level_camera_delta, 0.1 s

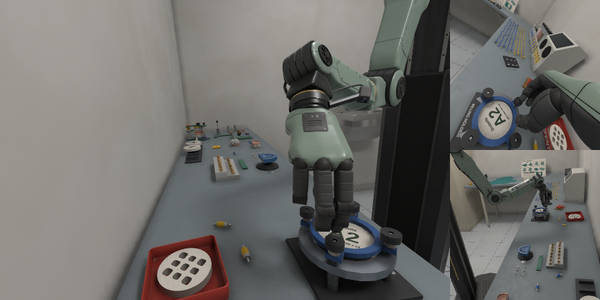R 142 193 301, -1 100 0, -26 0 -97, 32, tips 20 30 149, 31 82 150, 8 82 150, -13 48 80. Camera 317, -2 25 97, 100 8 0

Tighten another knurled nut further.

R501500492500464499499t500499500i500500500m500500500r500500499
